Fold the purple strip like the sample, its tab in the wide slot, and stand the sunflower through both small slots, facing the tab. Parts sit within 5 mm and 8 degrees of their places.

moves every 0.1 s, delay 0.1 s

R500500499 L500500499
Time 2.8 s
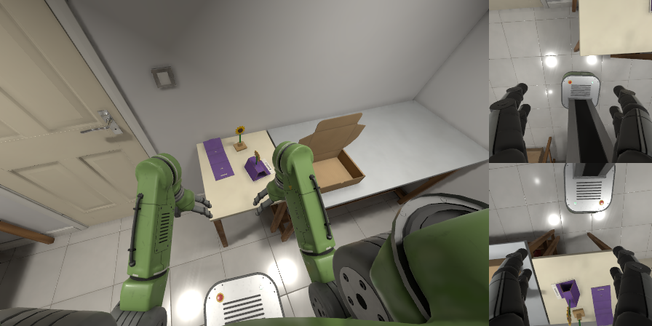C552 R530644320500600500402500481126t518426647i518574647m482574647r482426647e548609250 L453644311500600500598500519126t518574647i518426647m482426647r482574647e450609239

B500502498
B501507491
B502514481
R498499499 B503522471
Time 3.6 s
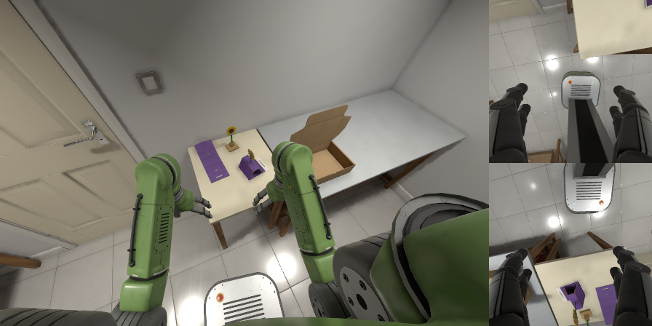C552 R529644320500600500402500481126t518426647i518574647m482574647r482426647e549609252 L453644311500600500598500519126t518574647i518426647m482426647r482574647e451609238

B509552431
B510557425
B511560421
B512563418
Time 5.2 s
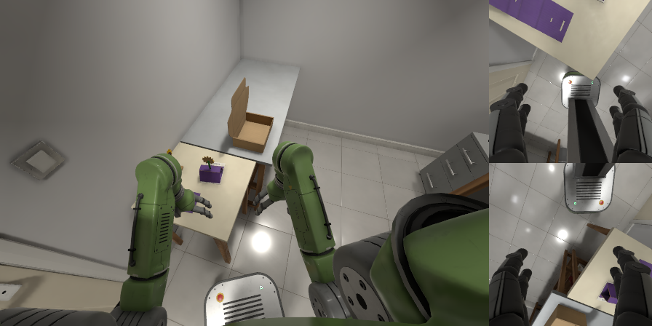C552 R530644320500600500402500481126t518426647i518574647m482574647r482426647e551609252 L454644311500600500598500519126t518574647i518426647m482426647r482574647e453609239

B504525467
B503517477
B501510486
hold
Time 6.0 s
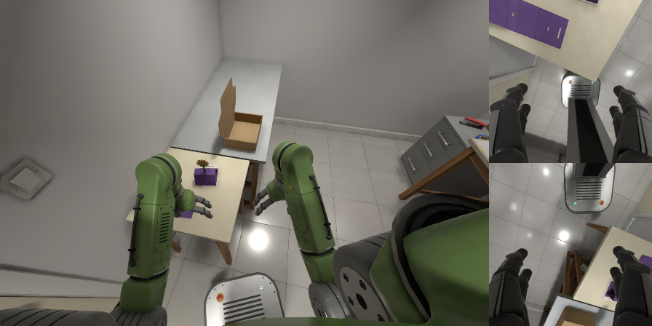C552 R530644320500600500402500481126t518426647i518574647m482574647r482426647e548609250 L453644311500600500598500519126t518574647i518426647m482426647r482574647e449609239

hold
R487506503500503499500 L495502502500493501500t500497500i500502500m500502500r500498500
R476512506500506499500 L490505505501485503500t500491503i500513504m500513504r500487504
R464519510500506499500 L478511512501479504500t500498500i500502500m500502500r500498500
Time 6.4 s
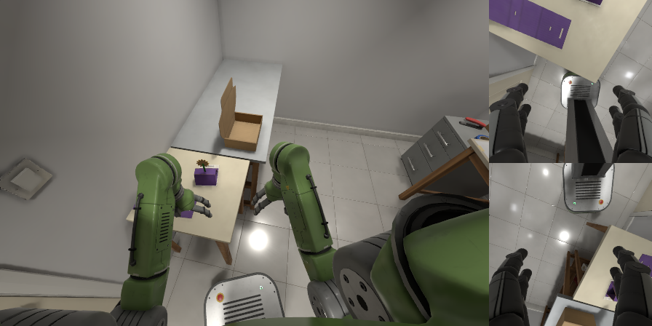C552 R527645321501600500401501484126t518426647i518574647m482574647r482426647e548610252 L452645312499600500597501525126t518572647i518428647m482428647r482572647e450609240

R458522512500505500500e490516524 L466517520501477504500t500494502i500510503m500510503r500490503e499509508
R453525513500505500500 L458522525501478504500t500484503i500525504m500525504r500475504
R452526513500505500500e484509524 L456524526502480503500t500499500i500503500m500503500r500497500
R451526513501504500500e490502513 L455524525503482503500t500508497i500489496m500489496r500511496e492516525
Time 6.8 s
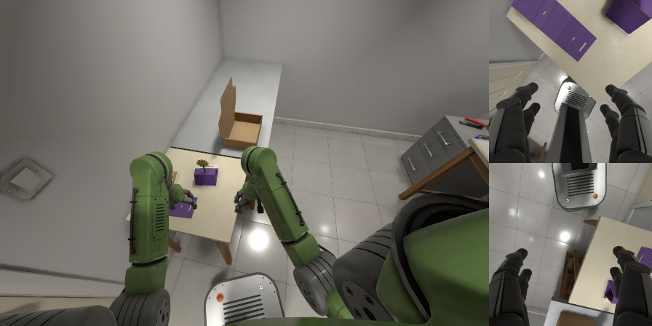C552 R510655326502600499400502492126t518426647i518574647m482574647r482426647e544616261 L438652320494600500585505553097t518559650i518446651m482446651r482554651e449613245

R452525513501503500500 L455524525503484503500
R452525513501503501500 L455523524503485504500
R453526513501504501500 L455525525503485504500
R454528513501504501500 L456526525503485503500
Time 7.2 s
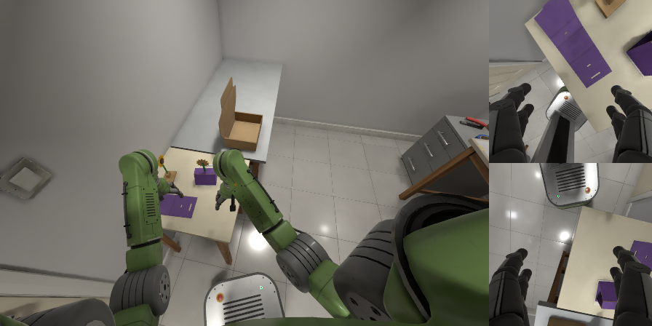C552 R491665331504600499400504496126t518426647i518574647m482574647r482426647e536617271 L420661330490599501570507571124t518570647i518431647m482431647r482569647e446618256

R454528513501503500500 L457526525503485503500
R454528512501503501500 L457527524503484504500
R455529512501504501500 L458528524504484504500
R456530512501504501500 L459529524505483504500
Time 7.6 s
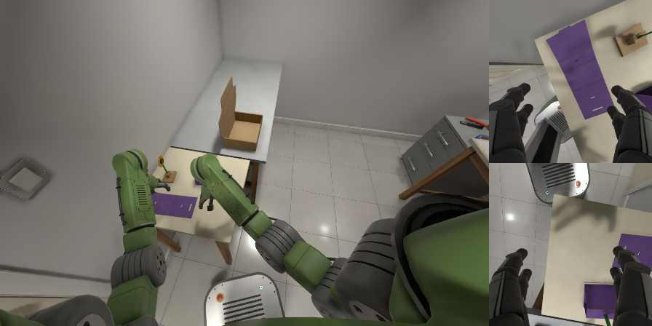C552 R472677337505600499400505502126t518426647i518574647m482574647r482426647e524620280 L402673340486599500552507585125t518571647i518430647m482430647r482570647e439622267

R457531512501504501500 L460530523505482504500
R461531511501504501500 L466531520505480504500
R466531509501505501500 L473529516506480504500
R477527506501505501500 L484523510505483504500
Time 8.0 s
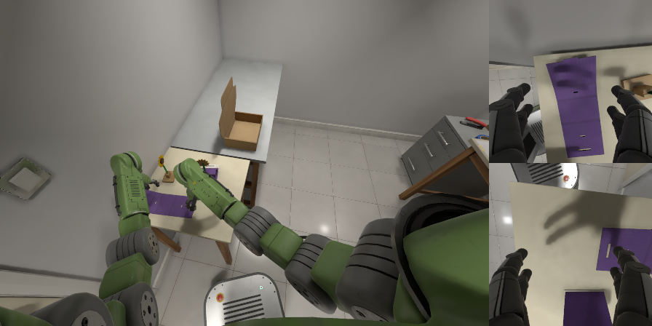C552 R455690342506600499400506507126t518426647i518574647m482574647r482426647e510619289 L387686350481598501527504596125t518571647i518430647m482430647r482570647e432622277

R487521503501504501500 L493514504504488503500
R496512501 L500506500503494502500
hold
L502499499
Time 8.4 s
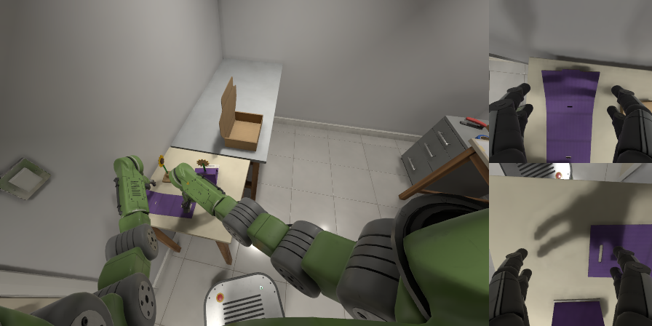C552 R450697343506600499401506512126t518426647i518574647m482574647r482426647e503615294 L384691351478598503513500599125t518571647i518430647m482430647r482570647e430623280

L501499500500500500500
hold
hold
R501499499
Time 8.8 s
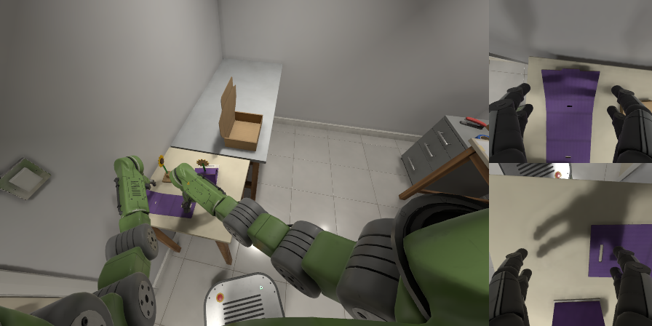C552 R450697343505600500401505512126t518426647i518574647m482574647r482426647e503616294 L384691352478598503513500599125t518571647i518430647m482430647r482570647e430623280

hold
L502497498
R503498498 L503497498
hold
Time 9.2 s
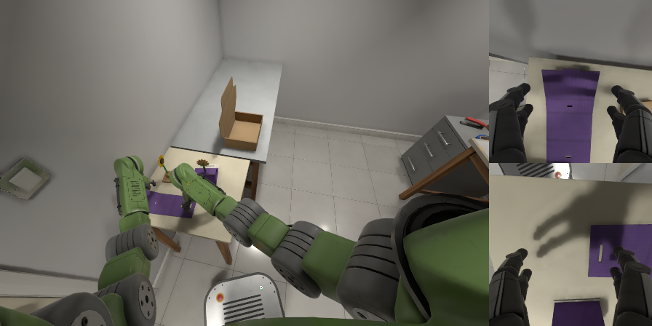C552 R450697343505600500401505512126t518426647i518574647m482574647r482426647e503616294 L384691352478598503513500599125t518571647i518430647m482430647r482570647e430623280

hold
hold
R500508500500501500500
R500516500
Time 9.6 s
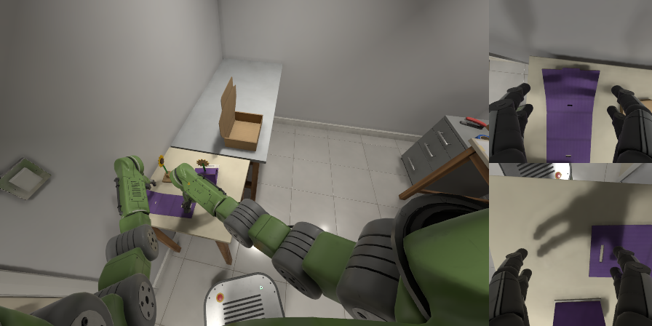C552 R450698343505600500401505512126t518426647i518574647m482574647r482426647e503616294 L384691352478598503513500599125t518571647i518430647m482430647r482570647e430623280

R501518499
R501514499500500500500
R506507499
R513504497 L502500499
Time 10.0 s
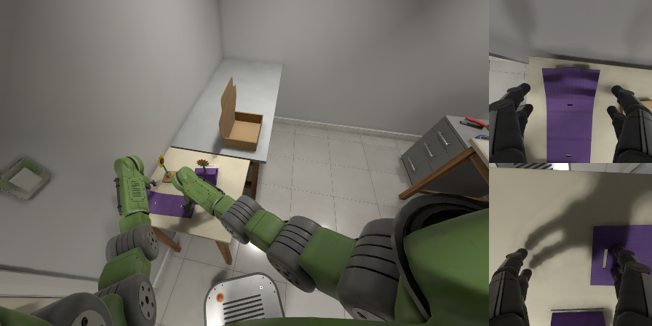C552 R449703344505600500401505513126t518426647i518574646m482574646r482426647e501615295 L384691352478598503513500599125t518571647i518430647m482430647r482570647e430623280

R521503496
R526502496
R529502495i500495502m500496502
R529502495m500495502
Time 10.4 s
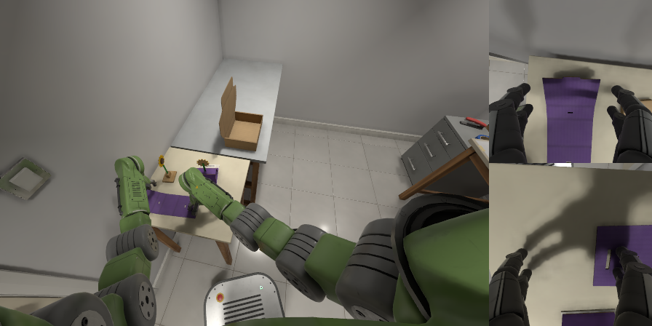C552 R457704343504600500401504513126t518426647i518577645m482577645r482426647e508620292 L384691352478598503513500599125t518571647i518430647m482430647r482570647e431623280

R524502496i500494502m500494502
R518500497i500494503
R513489497i500494503m500494503
R512478497
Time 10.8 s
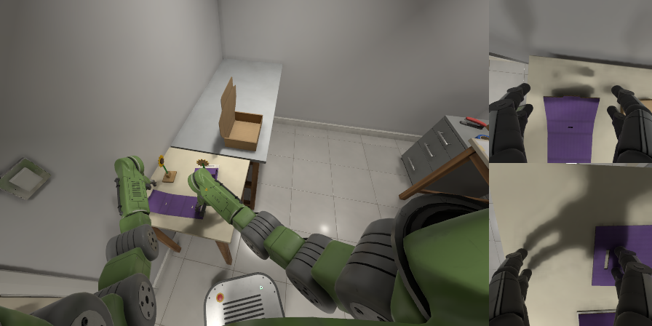C552 R465702342504600499401504513126t518426647i518573647m482573647r482426647e516625288 L384691352478598503513500599125t518571647i518430647m482430647r482570647e430623280

R519480497i500498501m500499501
R526491496i500502499m500502499
R521499496
hold
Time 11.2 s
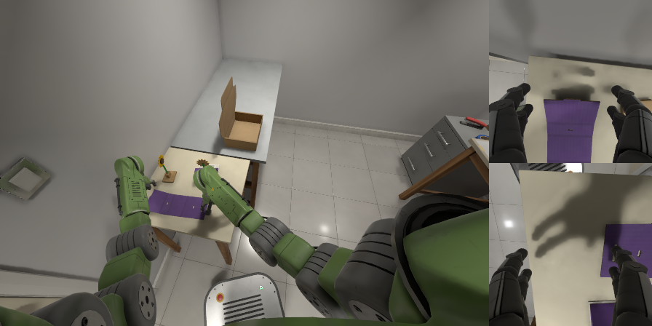C552 R472697340505600499401505513126t518426647i518572648m482573647r482426647e520626284 L384691351478598503513500599125t518571647i518430647m482430647r482570647e430623280

R501499500
hold
hold
hold
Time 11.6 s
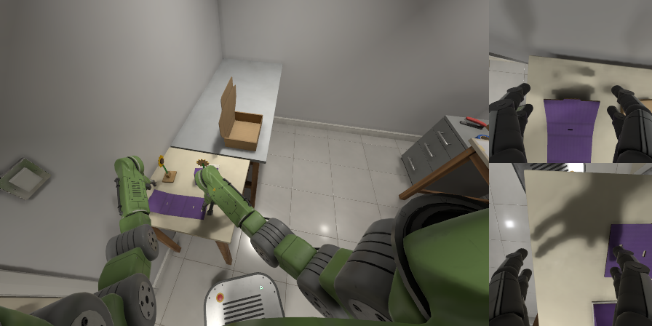C552 R473698340505600499401506513126t518426647i518573647m482574647r482426647e521627284 L384691352478598503513500599125t518571647i518430647m482430647r482570647e430623280

R501503498 L501504500500500501500
R500508497 L501510501
R500512498500501501500 L501515501500501501500
R500512499 L500517501
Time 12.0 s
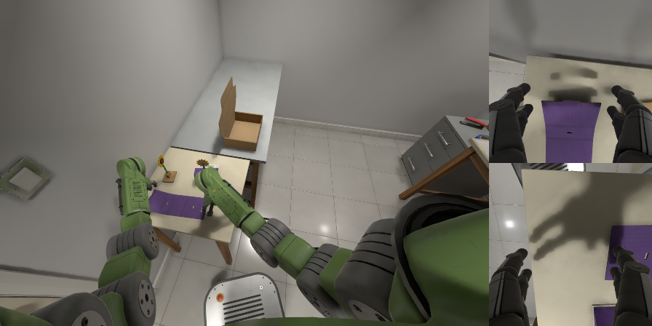C552 R472700340505600499401505513126t518426647i518573647m482574647r482426647e521627284 L384694352477597502513500599125t518571647i518430647m482430647r482570647e430623281

R501511500 L500516501
R501509499 L500512500t500496500i500503500m500503500r500497500
R502508499 L501506499t500491500i500508500m500508500r500492500
R502508498500500499500 L501501499501501501500t500488500i500512500m500512500r500488500
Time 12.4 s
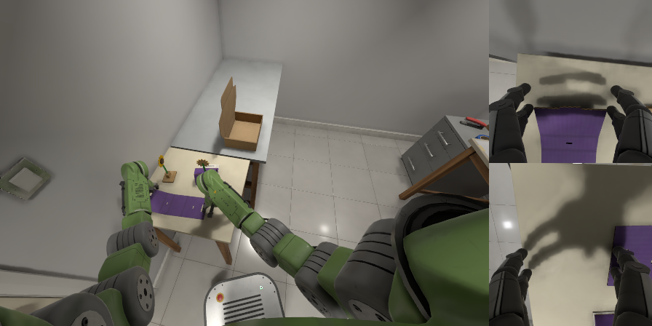C552 R472704341503600500401503514126t518426647i518574647m482574647r482426647e521628284 L384701353477597503513500599116t518566647i518434647m482434647r482566647e430623282

R502508498 L501499500t500490500i500511500m500511500r500488500
Lt500494500i500504500m500504500r500496500
Ri500499500 L501500500t500496500i500505500m500499500r500502500
L501500499500500501500t500503501i500503501m500504501r500496501
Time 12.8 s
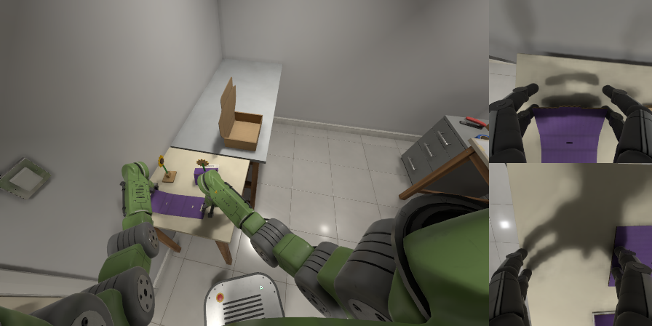C552 R471704341502600500401502514126t518426647i518576646m482576646r482426647e521628285 L383701353476597504514500599096t518555647i518443647m482440646r482560646e430624282

Ri500497501 L502498499t500501501i500511501m500513501r500487501
Rm500496502 Lt500494502i500519501m500523501r500477501
Ri500496502 L503496499500500499500t500487501i500524499m500528500r500471500
Rm500495502 L504494499500500498500
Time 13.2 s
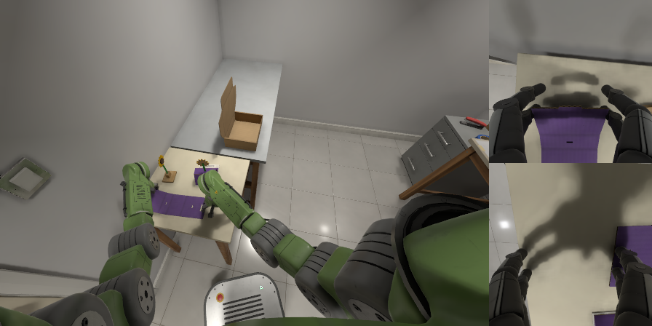C552 R471704341502600500401502514126t518426647i518576645m482577646r482426647e521628284 L384700353476597504514500599073t518550649i518462648m482447647r482554647e430624281

Ri500495502 L507491499500500498500i500508499r500477500
Ri500495502m500495502 L509489499t500507498i500479500m500499500r500501500
Rm500495502 L512488498500500503500r500501500
Ri500495503m500494502 L515487498501500507500r500499500
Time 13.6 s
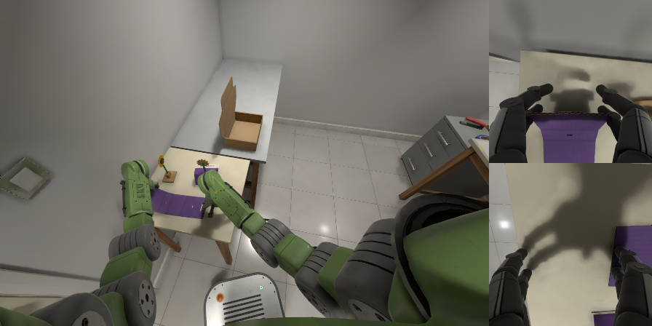C552 R472704341502600500401502514126t518426647i518576646m482576646r482426647e521628284 L387696352476597504514500599081t518551647i518454648m482445646r482556646e432624280

Ri500494503 L516490497i500493499
L515494497m500503501
R504506497m500494502 L514498498499500498500r500496501
L514501498499500495500m500504501r500495501
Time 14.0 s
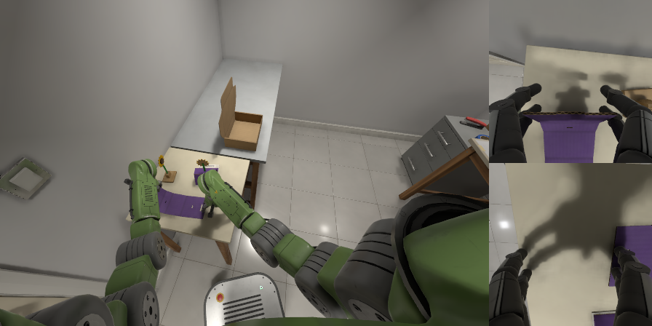C552 R471704341502600500401502514126t518426647i518575646m482575646r482426647e521628285 L391693352472596505514499599090t518553647i518447647m482444646r482556646e435626277

Ri500493502 L513504498498500491500r500494501
Rm500494503 L511506498498500488500t500498500i500502500m500502501r500497501
L507504499498500489500t500492500i500508500m500501500r500499500
Ri500495502 L503499499499500492500t500499500i500502500m500504500r500496500
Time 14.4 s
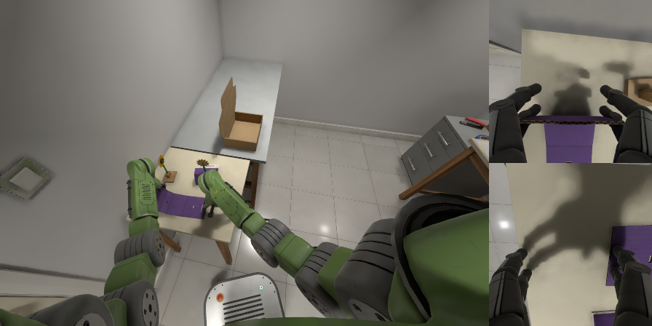C552 R471704341502600500401502514126t518426647i518573647m482573647r482426647e521628285 L396695351484599502514500599088t518552647i518448647m482443647r482557646e435625278

L501492499499500494500t500496500i500509500m500513501r500487501
L500485500500500496500t500491500i500516500m500522501r500477501
Ri500496502 L501483500500500496500t500485499i500522498m500528499r500471499
Rm500496501 L502483500499500495500m500526499r500473499
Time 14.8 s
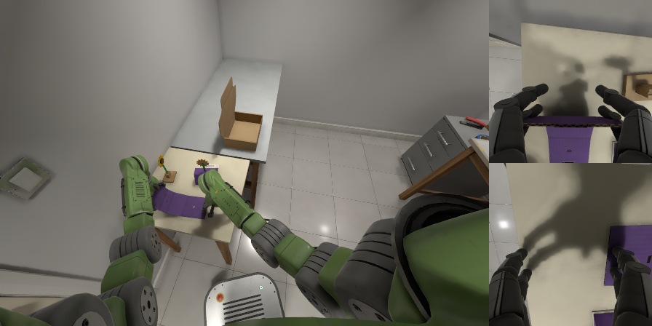C552 R471704341501600500401501514126t518426647i518573647m482573647r482426647e521628284 L396691351492600502514500599065t518543647i518462647m482447646r482554646e432623279

L505483499499500495500t500495500i500509499
L507484500499501495500t500507501i500486501m500509501r500491501
L506490499m500510501r500489501
L503495500500500498500t500506500m500512501r500487501
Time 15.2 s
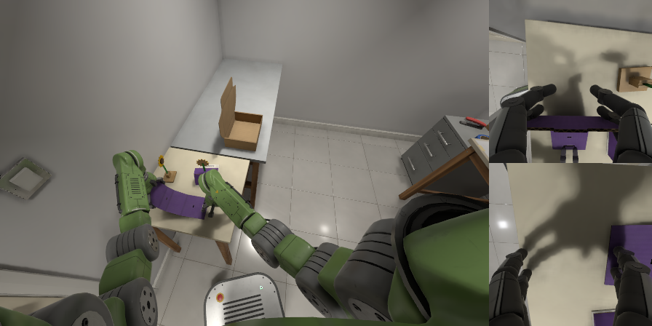C552 R471703341501600500401501514126t518426647i518574647m482574646r482426647e522629284 L399685351498600500514500599057t518539647i518466646m482448646r482553646e431621280

Lm500515501r500484501
Lm500517501r500482501
Lm500518500r500481500
L498502500500500501500t500507500i500492500m500513501r500487501
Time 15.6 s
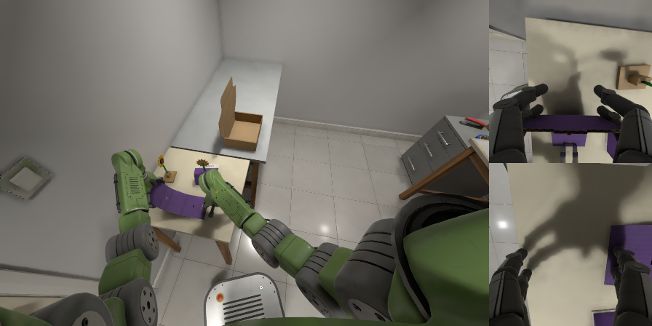C552 R471703341501600500401501514126t518426647i518574647m482574646r482426647e522629284 L399685351499600500514500599069t518543647i518458646m482448646r482552646e431621280

L494507500500500503500t500513500i500487500m500507502r500493502
Ri500494502 L491513501501500505500t500517500i500483500m500500503r500500503
Rm500495502 L490515501501500506500t500516500i500484500m500494503r500505503
L491515501501500507500m500494503r500505503
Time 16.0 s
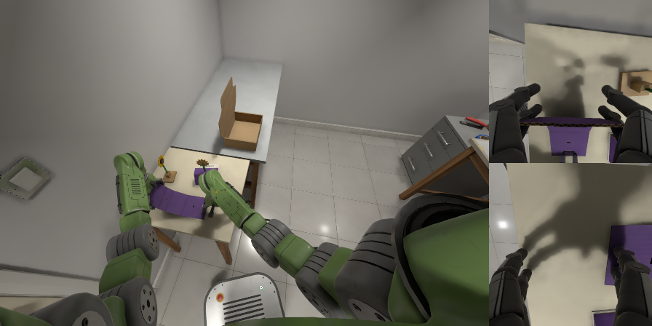C552 R471704341501600500401501514126t518426647i518575647m482574646r482426647e522629284 L396689351494600501514500599100t518558647i518443647m482444647r482556647e431622280

L492515501501500507500m500495501r500505501
L494517500501500507500m500496500r500504500
L495517500501500508500m500497499r500503499
Ri500494502 L496515500501500508500r500503499
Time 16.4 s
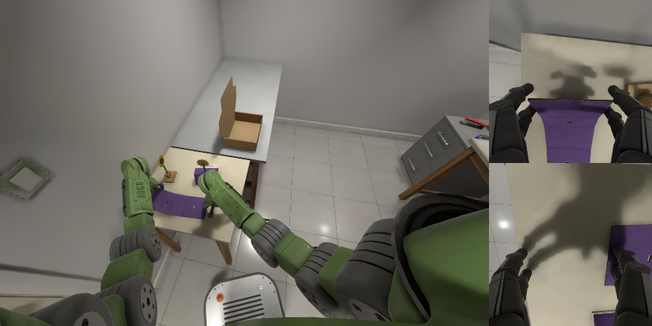C552 R471704341502600500401502514126t518426647i518574646m482574646r482426647e521628284 L393695351485599502514500599114t518566647i518435647m482437649r482563649e432624280

L496511501501500507500t500499500m500498498r500502498
L496507501502500507500
L496504500502500507500
L496501499501500507500
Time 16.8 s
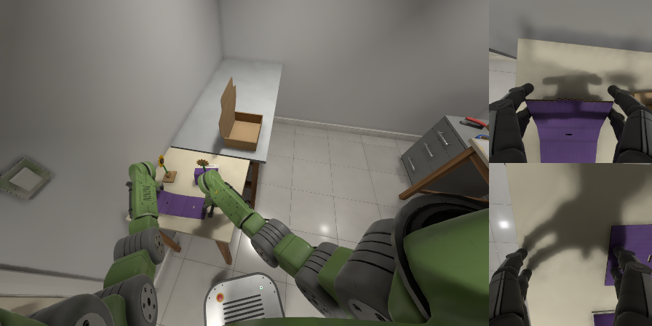C552 R471704341502600500401502514126t518426647i518574646m482574646r482426647e521628284 L390700352474596504513500599113t518565647i518435647m482435647r482565647e434626279

L495500500501500507500
Ri500493503 L493500501501500507500
L490500501500500506500
Rm500495503 L487499501500500505500
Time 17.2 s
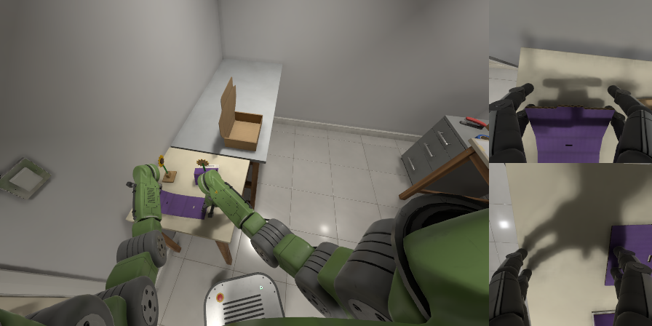C552 R471704341502600500401502514126t518426647i518574646m482574646r482426647e521628284 L387700352466594505513500599113t518565647i518435647m482435647r482565647e435627278

L484498501501500505500
L481497502501500505500t500495500i500504500m500505500r500496500
Rm500495502 L479497502501500504500t500490500i500510500m500510500r500490500
L481497502500500504500t500489500i500511500m500512500r500488500
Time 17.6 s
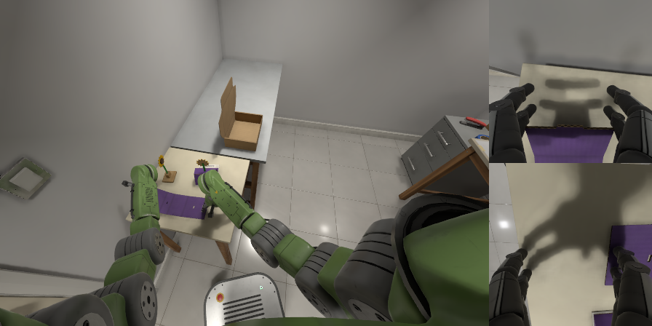C552 R471704341502600500401502514126t518426647i518574647m482574647r482426647e521628284 L380699353460591505513500599108t518562647i518438647m482438647r482562647e434626279

Ri500493502m500495501 L489498502t500492500i500511500m500512500r500488500
L497499500500500501500t500495500i500511500m500512500r500488500
Lt500496500i500512500m500512500r500488500
Lt500495500i500512500m500512500r500488500
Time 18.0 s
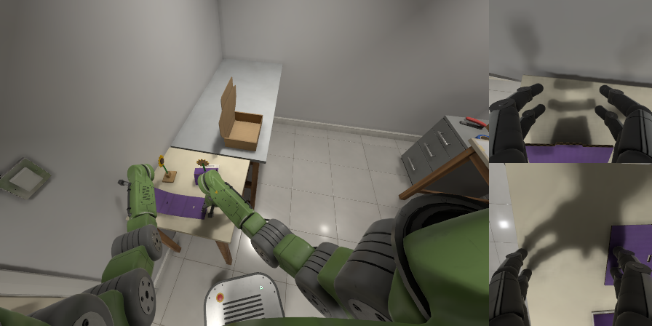C552 R471704341502600500401502514126t518426647i518574646m482574647r482426647e521628284 L376699354458590506513500599084t518551647i518452647m482453647r482547647e432625281

Lt500493500i500512500m500512500r500488500
Lt500491500i500511500m500506500r500495500
L500500501t500491500i500505500m500505500r500495500
Lt500491500i500504500m500504500r500496500
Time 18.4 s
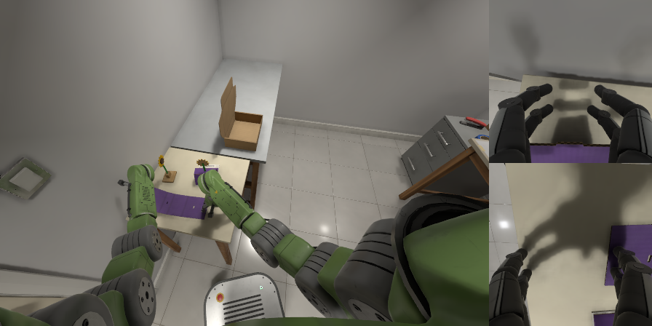C552 R471704341502600500401502514126t518426647i518574646m482574647r482426647e521628284 L376699354458590506513500599061t518542647i518466647m482464647r482536647e432625281

Lt500499500i500503500m500503500r500497500
Lt500495499i500511498m500511498r500489498
Lt500496500i500501500m500501500r500499500
Lt500495500i500498500
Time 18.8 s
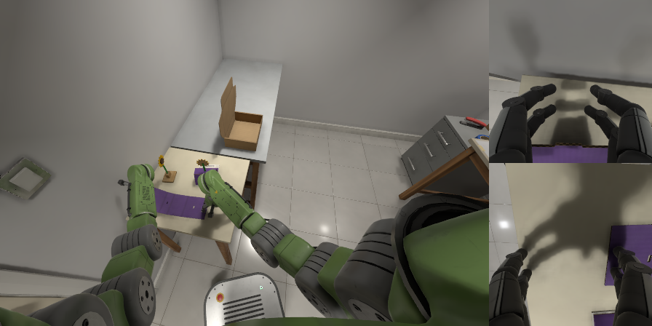C552 R471704341502600500401502514126t518426647i518574646m482574647r482426647e521628284 L376699354458590506513500599047t518536646i518472646m482471646r482529646e432625281

Ri500494503 L504497499
L507494498
L511490498
L514487498
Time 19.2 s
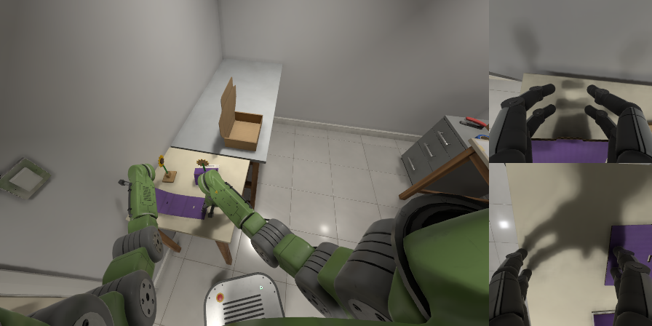C552 R471704341502600500401502514126t518426647i518574647m482574647r482426647e521628284 L377698354457590506513500599048t518532647i518469646m482468647r482532647e432626280

L517486497
L518486497
L520488497
L523490497
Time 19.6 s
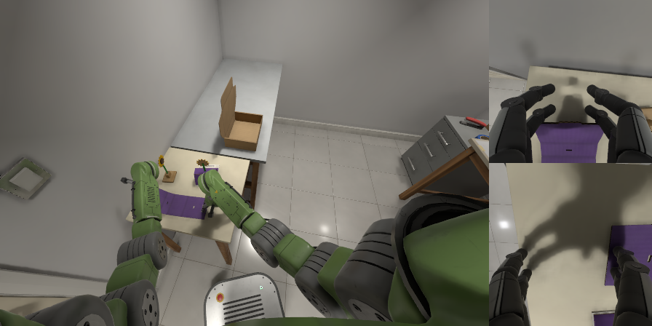C552 R471704341502600500401502514126t518426647i518574647m482574647r482426647e521628285 L384692353457590506514500599048t518532647i518468646m482468647r482532647e436627277

Rm500496502 L524494496
L523499496
L521503496
L517503497499500499500
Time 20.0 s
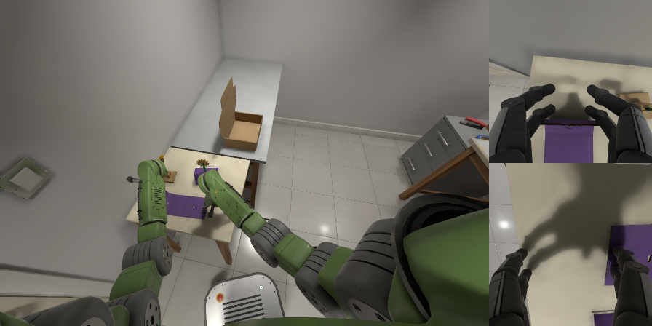C552 R471704341502600500401502514126t518426647i518574647m482574647r482426647e521628285 L392689352457590506514500599048t518532647i518468646m482468647r482532647e439628274

L512503498499500492500
Ri500493502 L507502499498500484500
L503501500497500480500
L502499500497500480500
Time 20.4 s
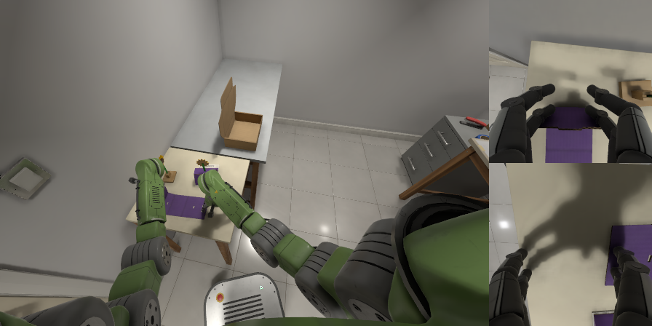C552 R471704341502600500401502514126t518426647i518574647m482574647r482426647e521628285 L396690351471596504514500599048t518532647i518468646m482468647r482532647e439627274

Ri500493502 L503496500498500482500
Rm500496501 L505492499499500486500
L505488499499500490500
L505486499499500492500
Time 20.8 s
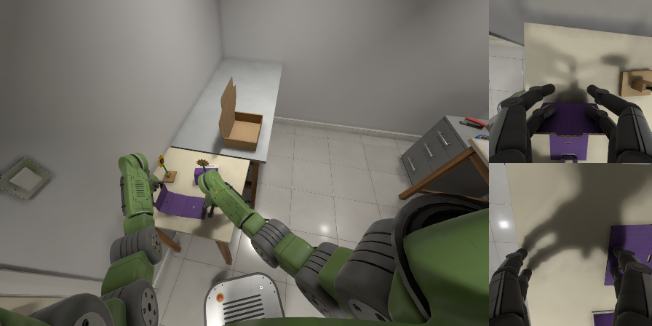C552 R471704341502600500401502514126t518426647i518574646m482574647r482426647e522628284 L398688351494600501514500599048t518532647i518468646m482468647r482532647e433623279

L503490499r500499500
L502495500
hold
hold
L496502500500500502500
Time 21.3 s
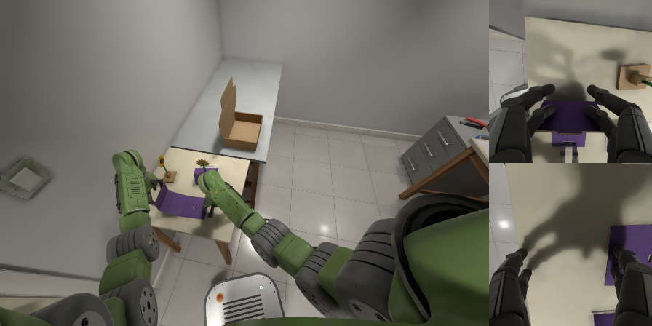C552 R471704341502600500401502514126t518426647i518574646m482574646r482426647e521628284 L399685351499600500514500599048t518532647i518468646m482468647r482532647e431621280

L490505501500500505500
Ri500493503 L485509502501500507500
L482511503501500507500
Rm500496502 L481514502501500507500
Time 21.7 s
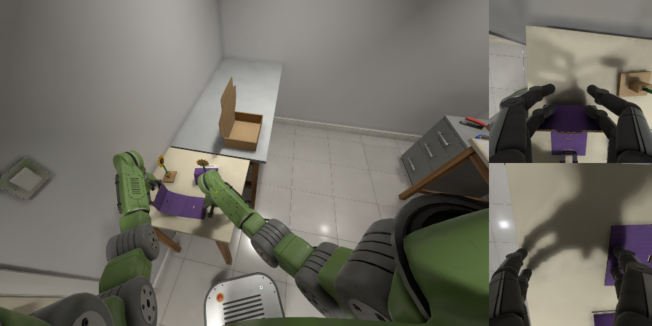C552 R471704341502600500401502514126t518426647i518574646m482574646r482426647e521628284 L395687351494600501514500599048t518532647i518468646m482468647r482532647e431622280

L480514502501500507500
L482516501501500507500r500501500
L485516502501500505500
L492511501501500503500
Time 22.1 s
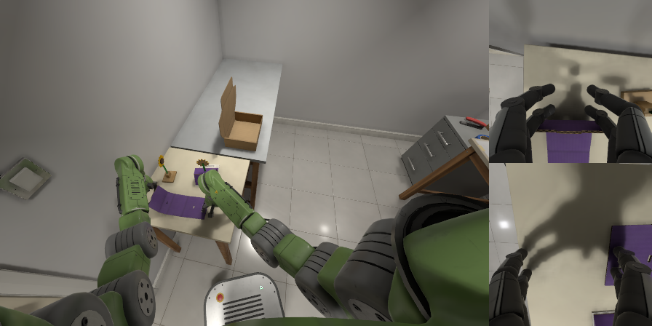C552 R471704341502600500401502514126t518426647i518574646m482574647r482426647e521628284 L387693352485599502514500599048t518532647i518468646m482468647r482532647e429622282

L497503500
hold
hold
L501501500
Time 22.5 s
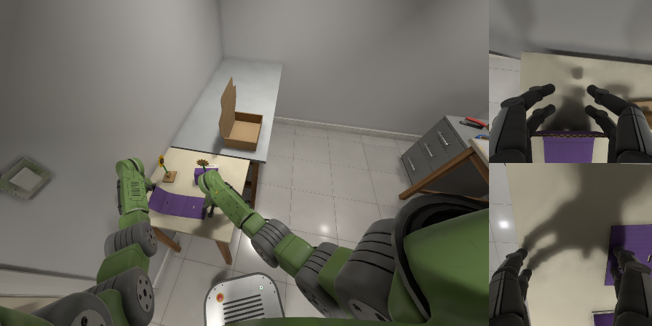C552 R471704341502600500401502514126t518426647i518574647m482574647r482426647e521628284 L384696353482598503514500599048t518532647i518468646m482468647r482532647e429622282

Ri500493503
L508495499499500497500
L517486497499500494500
L524481496499500492500
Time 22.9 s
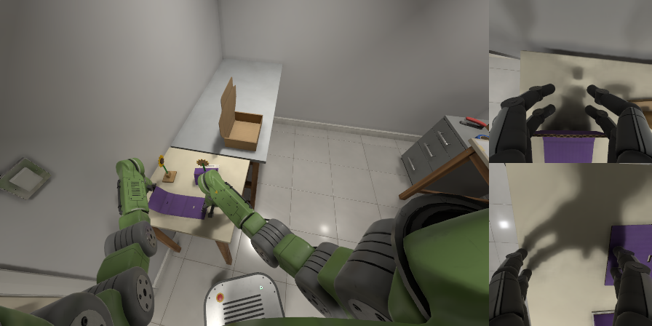C552 R471704341502600500401502514126t518426647i518574647m482574647r482426647e521628284 L385696353484599502514500599048t518532647i518468646m482468647r482532647e429622282

L527480496499500491500
L527482497499500491500r500499500
L526484497499500491500
L522486497498500492500
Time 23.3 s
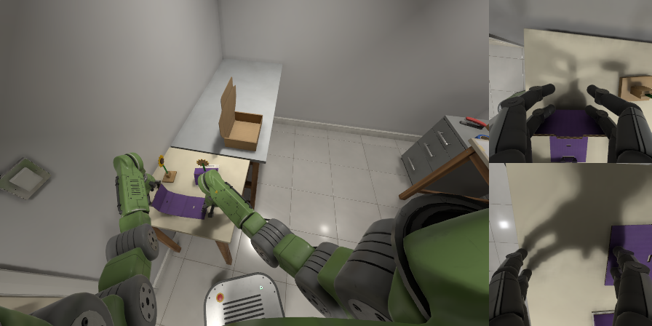C552 R471704341502600500401502514126t518426647i518574647m482574647r482426647e521628284 L396688351495600501513499599048t518532647i518468646m482468647r482532647e431622280

Rm500496501 L518487497498500492500t500503500i500497500m500497500r500503500
L516487498499499492500t500508500i500491500m500490500r500510500
L516489498499497492500t500509500i500490500m500487500r500513500
Ri500494502 L517490498498495493500m500488500
